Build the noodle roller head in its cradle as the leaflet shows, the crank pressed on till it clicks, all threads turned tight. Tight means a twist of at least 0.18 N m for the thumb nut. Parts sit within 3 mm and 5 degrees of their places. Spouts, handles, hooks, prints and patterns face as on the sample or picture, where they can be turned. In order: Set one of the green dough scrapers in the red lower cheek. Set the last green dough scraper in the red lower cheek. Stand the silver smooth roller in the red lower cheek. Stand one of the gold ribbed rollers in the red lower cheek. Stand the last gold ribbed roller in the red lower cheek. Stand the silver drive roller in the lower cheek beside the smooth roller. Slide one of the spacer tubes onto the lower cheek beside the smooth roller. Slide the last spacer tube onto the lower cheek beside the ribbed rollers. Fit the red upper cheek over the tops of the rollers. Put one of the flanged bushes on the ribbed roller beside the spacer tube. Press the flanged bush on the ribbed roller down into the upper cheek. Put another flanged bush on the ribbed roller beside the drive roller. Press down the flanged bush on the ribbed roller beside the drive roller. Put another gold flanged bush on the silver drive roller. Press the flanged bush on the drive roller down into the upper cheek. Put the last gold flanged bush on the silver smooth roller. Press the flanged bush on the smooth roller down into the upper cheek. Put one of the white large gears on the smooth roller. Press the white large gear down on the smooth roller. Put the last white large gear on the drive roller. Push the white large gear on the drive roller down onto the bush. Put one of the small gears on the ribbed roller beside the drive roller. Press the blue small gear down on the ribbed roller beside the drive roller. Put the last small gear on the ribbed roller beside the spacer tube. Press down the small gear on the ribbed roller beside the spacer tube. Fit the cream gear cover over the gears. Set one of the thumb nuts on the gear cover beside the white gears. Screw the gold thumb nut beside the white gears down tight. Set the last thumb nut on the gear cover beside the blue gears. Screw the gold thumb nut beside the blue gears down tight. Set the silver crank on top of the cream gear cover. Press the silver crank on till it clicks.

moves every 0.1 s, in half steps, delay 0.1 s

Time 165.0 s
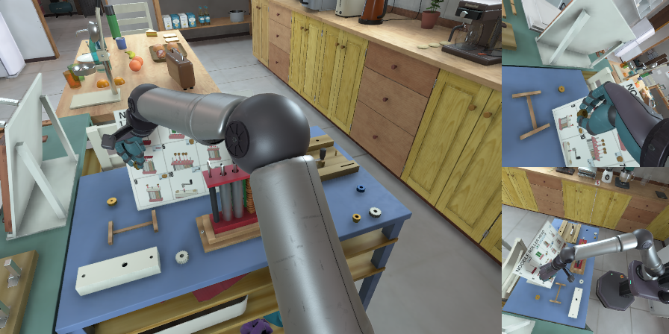C537 R422612407502599513414495550013t516533624i521561626m504562625r487556622l472558610e504543324

R629436475500512500500
R629436475500512500500
R628436476499512498500
R629436478499512498500
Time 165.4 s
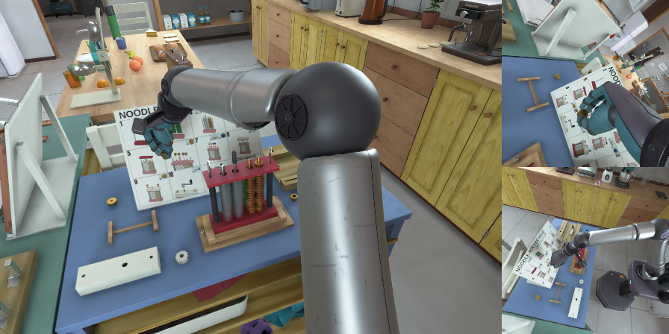C537 R444602403503599513417495556013t516533624i521561626m504562625r487556622l472558610e518532314

R628436476498510501500
R629436475498510501500
R631438477500512500500
R631440477500512500500t500515495i500489496
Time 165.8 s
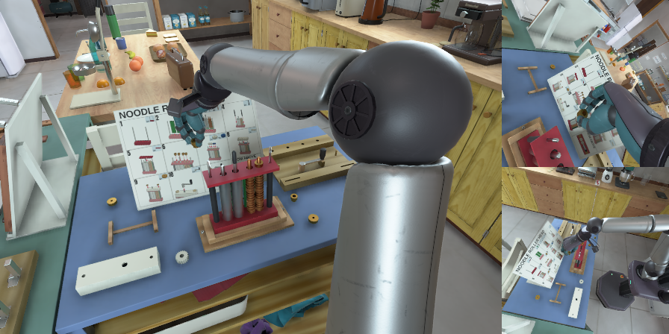C537 R465591400503599512421495561013t516533624i521561626m504562625r487556622l472558610e527525302

R626462477499512498500
R619496477499510498500
R595534481499508498500
R564560489500506500500
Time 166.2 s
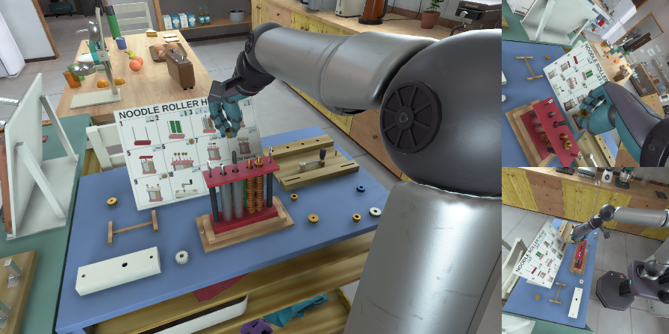C537 R486584397505599512426495567013t515533624i522561626m504562625r487556622l472558610e532521291

R533566493
R514556496
R505538497
hold
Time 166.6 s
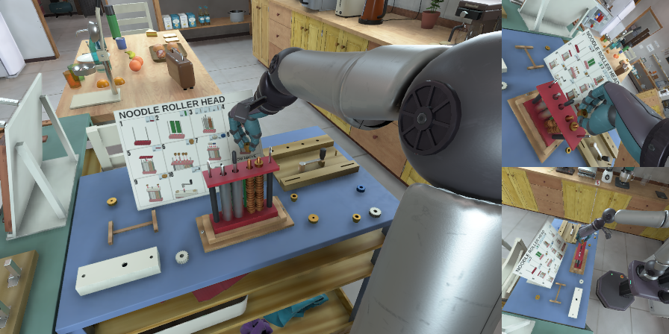C537 R494594395505599512427495568013t515533624i522561626m504562625r487556622l472558610e534521290

Rt502515495m500494497
hold
hold
hold
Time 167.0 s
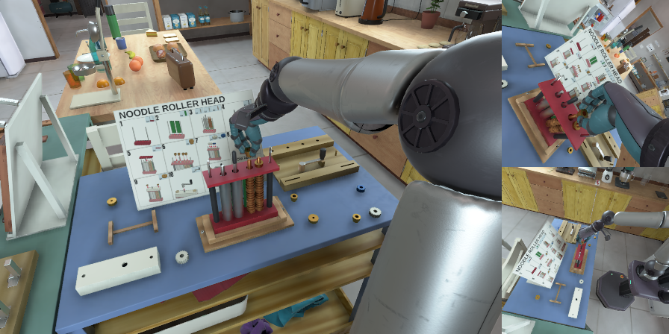C537 R494597395505599512427495568013t515533624i522560626m503561625r487556622l472558610e534521291

hold
R499500498
hold
hold
hold
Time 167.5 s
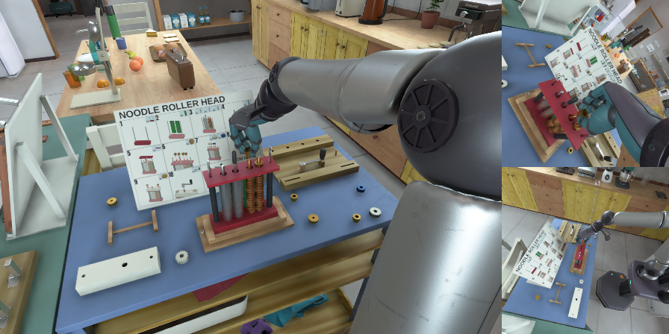C537 R494597395505599512427495568013t515533624i522560626m503561625r487556622l472558610e534521291

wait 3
R502500499498500501500
R503504498498500504500
R503508498497500507500
R504510495497500509500
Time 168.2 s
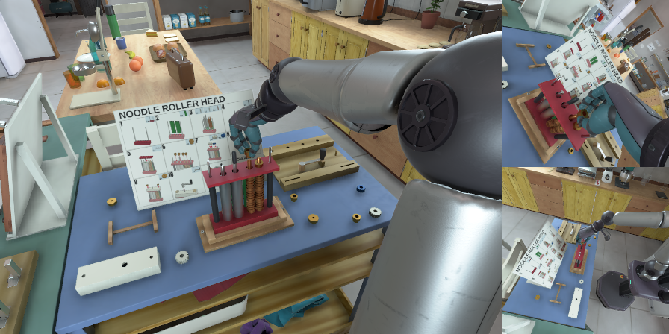C537 R494598395504599511427495569013t515533624i522560626m503561625r487556622l472558610e534521291

R502512496
R503510498
R502510499498500501500
R502510499
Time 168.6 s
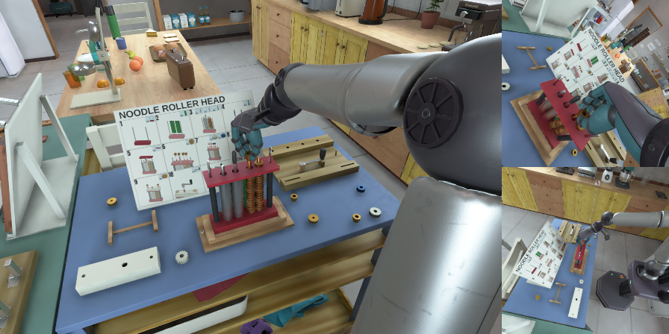C537 R494600395500600510428494569013t515533624i522560626m503561625r487556622l472558610e536522292

R501512497
R501512497
R501512497
R502512499
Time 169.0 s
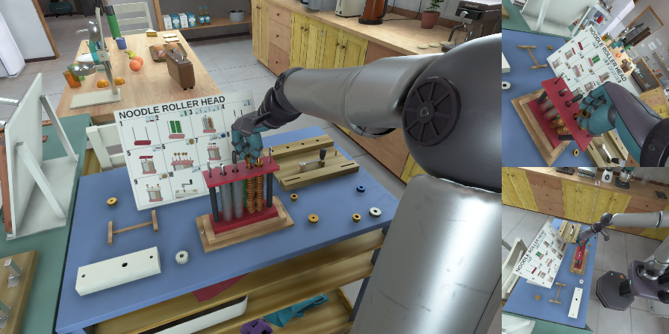C537 R494602395500600509428494569013t515533624i522560626m503561625r487556622l472558610e536522293

R502512499
R502512499
R502512499
R501514497
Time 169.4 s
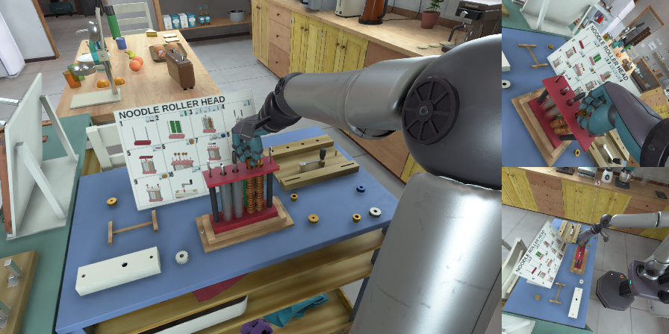C537 R495604395500600509428494569013t515533624i522560626m503561625r487556622l472558610e537522294

R501514497
R501514497
R502510499
hold
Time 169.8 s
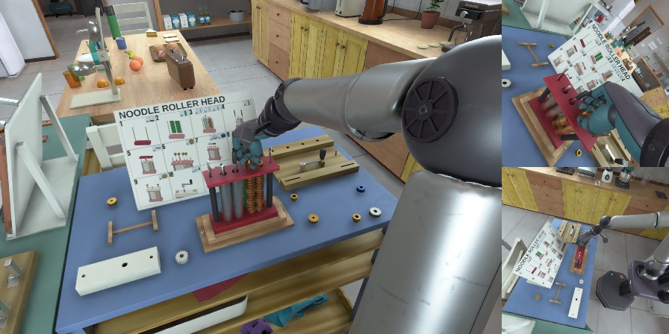C537 R495606395500600509428494569013t515533624i522560625m503561624r487556622l472558610e537523295

hold
hold
Rt502511497i499492497m501496499
R502498499t501504499i499497499m500499500
R503492498t500499500i500501500m500501500r500501500l500501500
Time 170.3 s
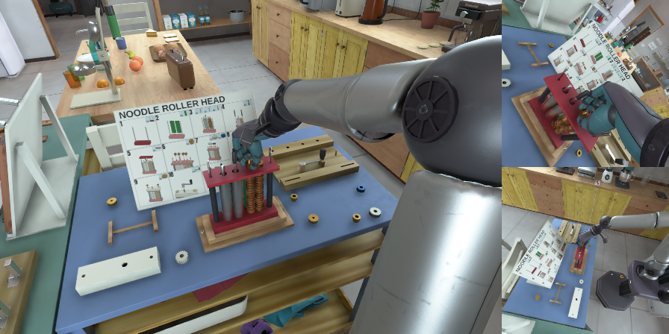C537 R495607395500600509428494569013t516533624i522560625m504561624r487556622l472558610e537523295

R503484498t499497500i500503500m500503500r500504500l500504500
R503478498
R503476498t500499500m500502500
Ri500502500m499500500r500506500l500506500
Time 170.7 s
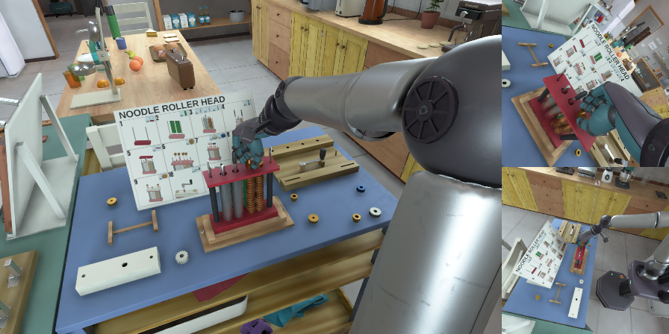C537 R495605395500600509428494569019t515530624i522563625m504564625r487559622l472561610e537523294

Rt500499500m500500501r500506500l500507500
R502496499
Rm501501500
Rl501500499
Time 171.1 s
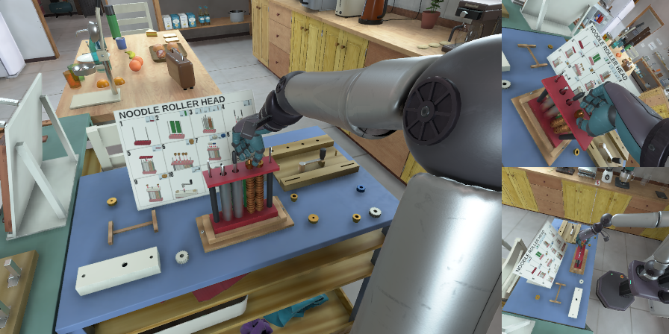C537 R495603395500600509428494569021t515529624i522565625m503564625r487565622l472568610e537522293

hold
Rt500505500i499495500m500496500r500494500l500495500
R501500497t500504500
R501502497t500504500i500495500m500496500r500494500l500495500
Rt500504500i500496500m500496500l500496500
